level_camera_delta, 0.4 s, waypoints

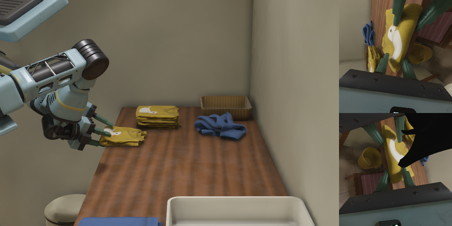R -245 627 1699, 75 42 50, 49 -87 -1, 33. L -245 621 1787, 87 49 -2, -49 87 0, 35. Base. Camera 649, 0 30 95, 100 2 0

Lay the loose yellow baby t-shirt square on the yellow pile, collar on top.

R500498500500500500499 L500498500 B500500500
